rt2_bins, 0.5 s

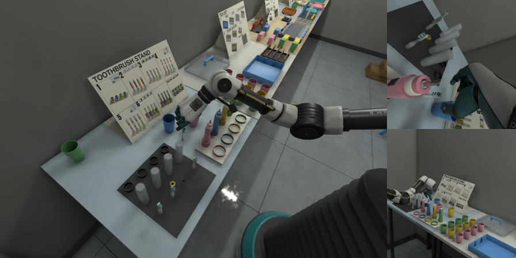R 685 -349 108, 36 -19 -91, 56 83 5, 28, tips 15 17 124, 15 77 126, 6 43 74, -10 41 65, -21 40 59. Base. Camera 659 130 643, -2 -65 -76, -100 -6 8

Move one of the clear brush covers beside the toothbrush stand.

0 141 178 155 128 136 65 179 128 128 128 128 128 128 128 128 128 128 127 129 128 128 129 128 128 128
